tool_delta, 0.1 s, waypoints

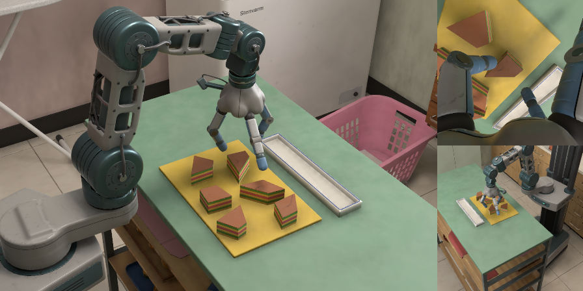R 57 892 1244, 0 100 0, 93 0 38, 66, tips 0 -42 157, 124 0 138, 0 42 158, -124 0 138. Base. Camera 982, 0 59 81, 100 -1 0

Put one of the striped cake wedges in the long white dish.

R500498536500500499501t500500500i500500500m500500500r500500500 B500500500
